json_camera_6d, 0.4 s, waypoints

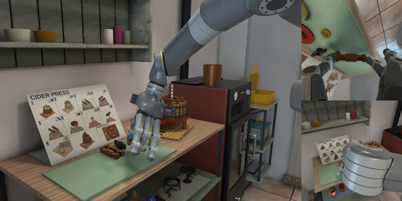R -53 138 825, -36 93 7, 29 18 -94, 86, tips 0 -58 176, 30 99 175, 0 51 178, -30 103 172. Camera 381, 0 -98 -20
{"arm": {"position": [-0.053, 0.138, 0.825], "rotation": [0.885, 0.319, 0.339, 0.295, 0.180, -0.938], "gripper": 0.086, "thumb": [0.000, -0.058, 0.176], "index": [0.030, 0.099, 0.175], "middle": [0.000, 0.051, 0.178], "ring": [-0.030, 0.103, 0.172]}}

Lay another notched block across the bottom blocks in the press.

{"arm": {"position": [-0.037, 0.114, 0.837], "rotation": [0.901, 0.339, 0.271, 0.221, 0.179, -0.959], "gripper": 0.071, "thumb": [0.000, -0.041, 0.175], "index": [0.030, 0.095, 0.176], "middle": [0.000, 0.027, 0.175], "ring": [-0.030, 0.096, 0.176]}}
